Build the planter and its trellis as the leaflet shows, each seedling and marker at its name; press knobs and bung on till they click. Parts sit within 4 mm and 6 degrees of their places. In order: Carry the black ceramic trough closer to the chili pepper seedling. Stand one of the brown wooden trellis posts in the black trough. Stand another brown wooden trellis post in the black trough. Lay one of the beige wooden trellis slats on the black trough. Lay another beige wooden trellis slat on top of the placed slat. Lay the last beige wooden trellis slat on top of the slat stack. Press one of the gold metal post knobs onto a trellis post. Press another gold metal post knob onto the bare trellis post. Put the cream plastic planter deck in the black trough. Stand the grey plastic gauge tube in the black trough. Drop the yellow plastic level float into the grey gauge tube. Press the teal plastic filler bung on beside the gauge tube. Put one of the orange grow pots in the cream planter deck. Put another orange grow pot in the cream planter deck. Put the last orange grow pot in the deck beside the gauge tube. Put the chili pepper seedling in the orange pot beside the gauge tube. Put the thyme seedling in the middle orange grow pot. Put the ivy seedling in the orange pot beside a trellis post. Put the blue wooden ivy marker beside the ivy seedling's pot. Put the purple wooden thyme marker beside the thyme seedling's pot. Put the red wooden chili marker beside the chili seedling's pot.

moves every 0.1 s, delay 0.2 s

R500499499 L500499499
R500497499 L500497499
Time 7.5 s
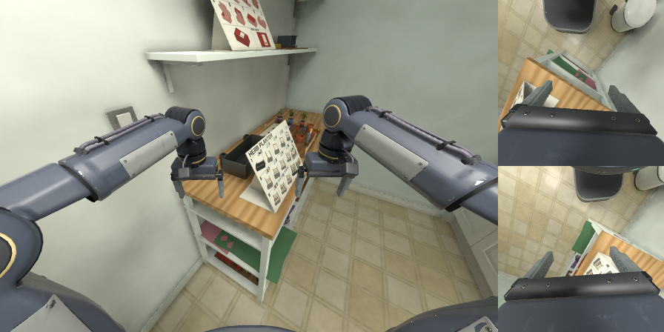C536 R549584338500600500400500498110e577538266 L463591343500600500400500498110e430537272

R500492499e500492501 L500492499e500492500
R500485499e500484500 L500485499e500484500
R500478499e500478500 L500478499e500478500
R499473499e500478501 L500473498e500478500
R499472499e500478501 L500473499e500478500
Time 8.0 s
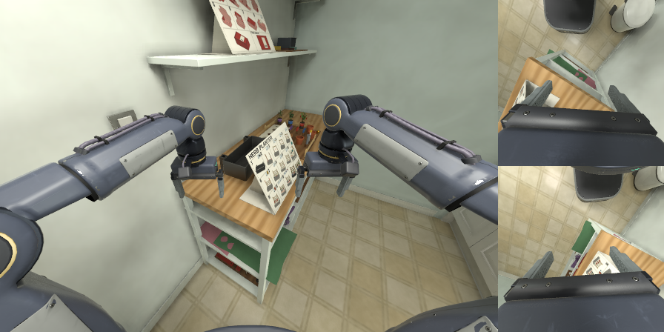C536 R549584338500600500400500498110e577538266 L463591343500600500400500498110e430537272

R500475499e500478501 L500475499e500479501
R500478499e500478500 L500477499e500479501
R500479499e500478500 L500478499e500478500
R500479498e500478500 L499479499e501478500
R500477498e500478500 L499478499e501478500
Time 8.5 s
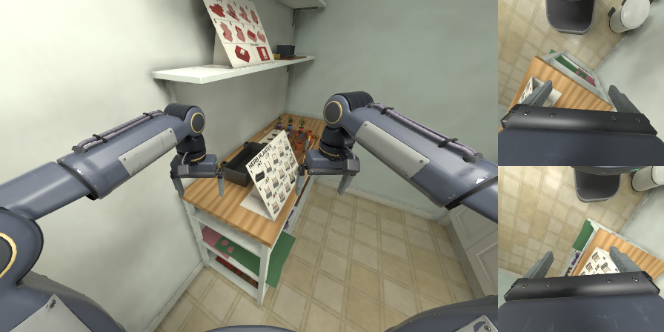C536 R549583338500600500400500498110e577539266 L463590343500600500400500498110e430538272

R500478499e500479500 L500478499e500479500
R500479499e500479501 L500479499e500479500
R500483499e500478500 L500482499e500478500
R500489499e500483499 L500489499e499483500
Re500493500
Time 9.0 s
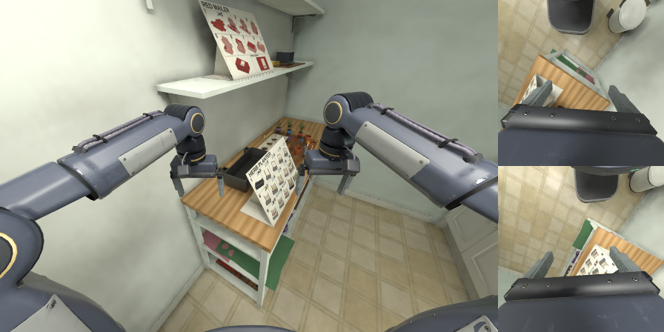C536 R549583338500600500400500498110e577539266 L463590343500600500400500498110e430538272

hold
hold
hold
L500499498
B500499501
B501495504
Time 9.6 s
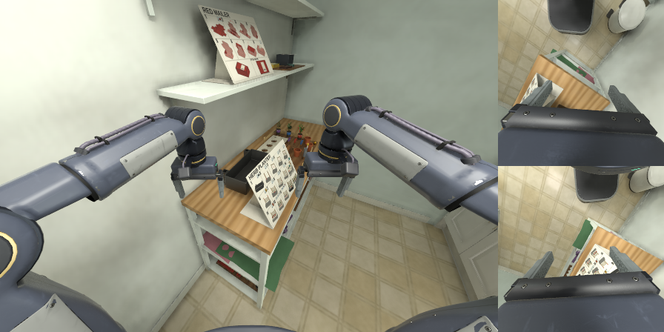C536 R549584338500600500400500498110e577538266 L463591343500600500400500498110e430537272

B502489508
R501500499 B503482513
B504476518
B505471523
B506465526
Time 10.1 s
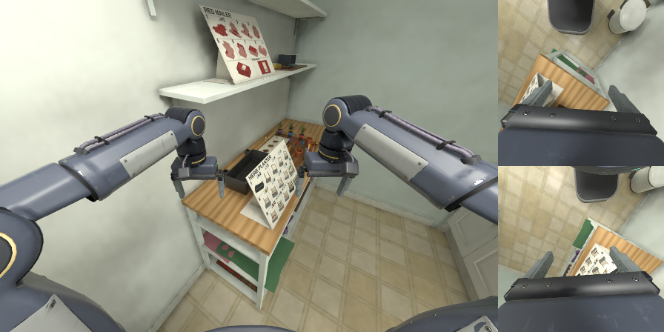C536 R549584338500600500400500498110e578538266 L463591343501600500400501498110e431537272

B507459531
B508454535
B510450538
B511446541
B512440545
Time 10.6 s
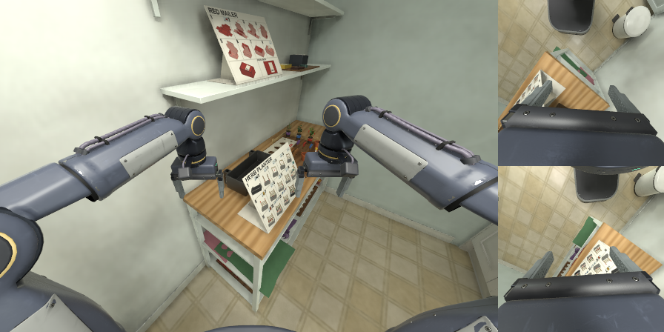C536 R549584338500600500400500498110e577538266 L463591343501600500400501498110e430537272

B512436549
B513433551
B514432552
B515428555
B515428556
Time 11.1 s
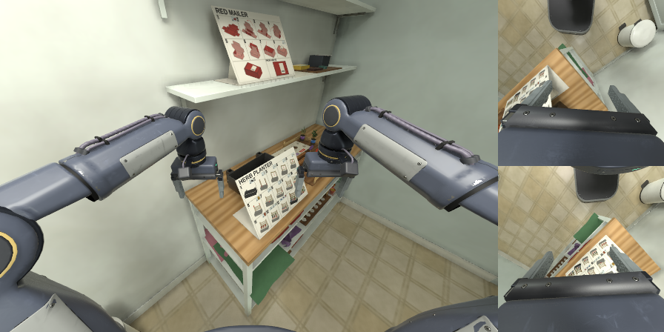C536 R549584338500600500400500498110e577538266 L463591343500600500400500498110e430537272

B515426556
B515425557
B515423558
B515424558
B516424558
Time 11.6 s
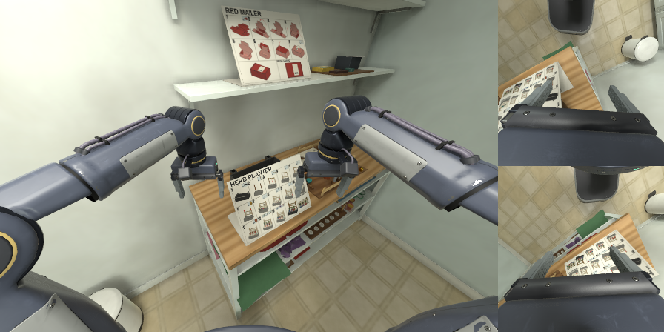C536 R549584338500600500400500498110e577538266 L463591343501600500400501498110e430537272

B516425558
B515427556
B514430554
B514433551
B513434550
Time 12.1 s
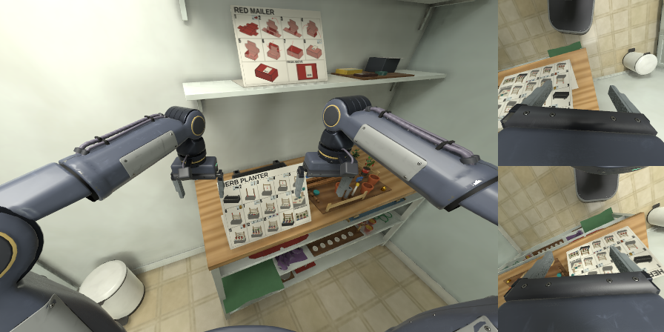C536 R549584338500600500400500498110e579538268 L463591343500600500400500498110e432537271

B512438547
B511441545
B511446541
B510450538
B508456534
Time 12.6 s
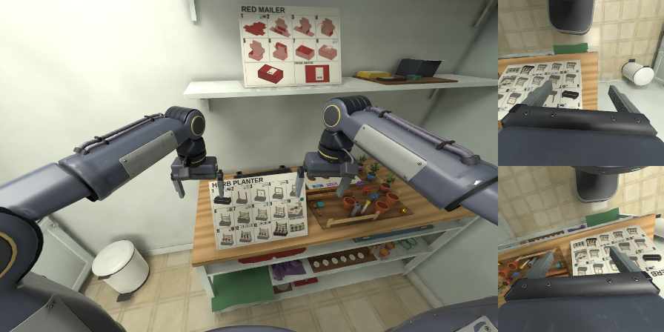C536 R549584338500600500400500498110e577538266 L463591343500600500400500498110e430537272

B507460530
B506466526
B505471522
B504477517
B503483512
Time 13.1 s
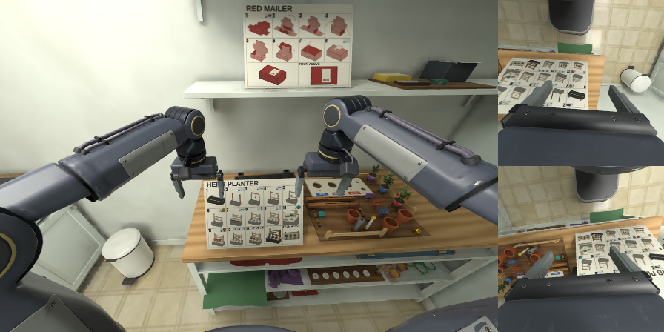C536 R549584338500600500400500498110e577538266 L463591343500600500400500498110e430537272

B502490508
B501495504
B502493501
B506484500
B511472500
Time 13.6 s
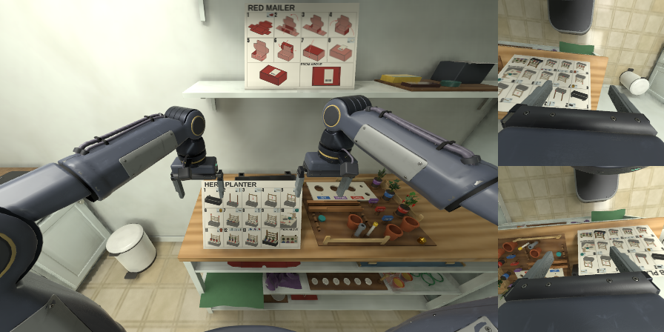C536 R549584338500600500400500498110e577538266 L463591343500600500400500498110e430537272

B516461500
B520452500
B523444500
B524441500
B525437500
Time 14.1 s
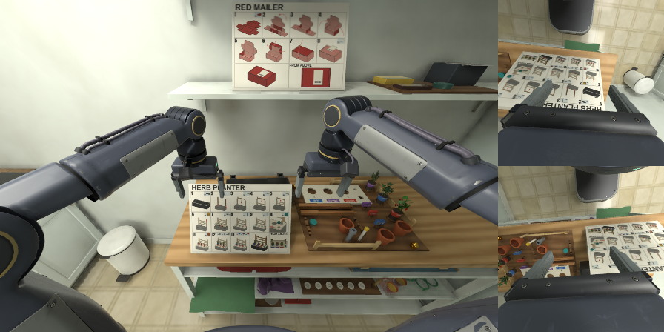C536 R549584338500600500400500498110e578538266 L464591343501600500400501498110e431537272

B524440500
B524441501
B521449501
B517458500
B513467500
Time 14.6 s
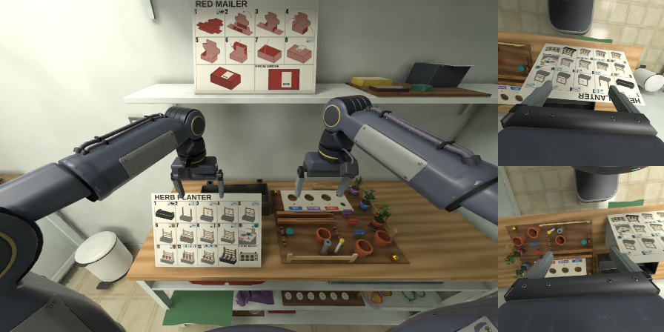C536 R549584338500600500400500498110e577538266 L463591343500600500400500498110e430537272

B509478500
B504490500
hold
hold
hold
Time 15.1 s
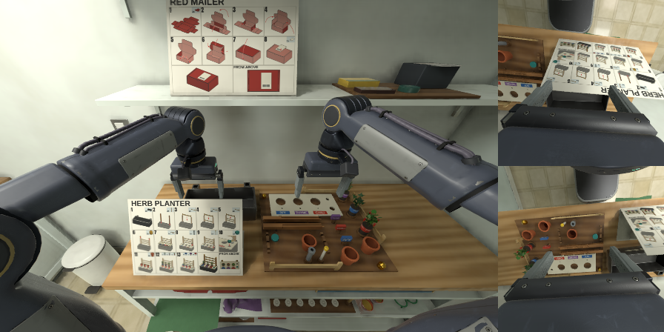C536 R548584338500600500400500498110e576538265 L463591343500600500400500498110e429537271

hold
hold
hold
hold
hold
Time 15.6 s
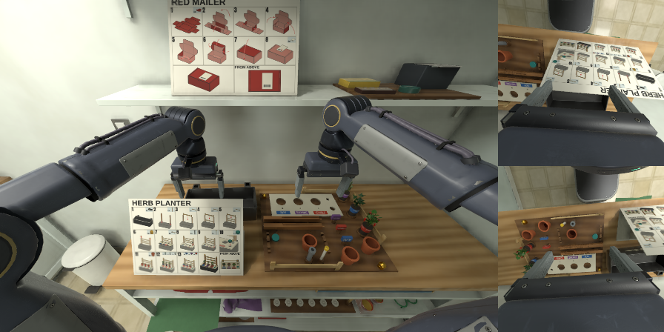C536 R549584338500600500400500498110e577538266 L463591343500600500400500498110e430537272

hold
hold
hold
hold
L500499498
hold
L500499498
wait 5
R495507507 L494504507
R489515517499499500500 L488510517
R482525529498499500500 L480517529500499500500
R477532537498499500500 L475522537501499501500
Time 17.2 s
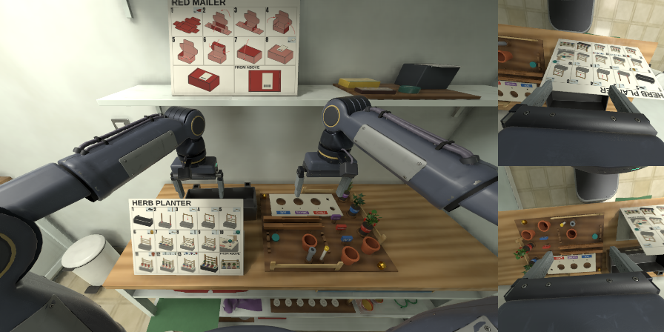C536 R548585339500600500400500498110e577538267 L463592344500600500400500498110e430537273

R474537541 L471526541501499501500
R473539542499499500460 L470528542501499501460
R472541543500498500460 L469532541501499500460
R471541543500498500460 L469536538501499500460
R471541543501499500500 L469540535
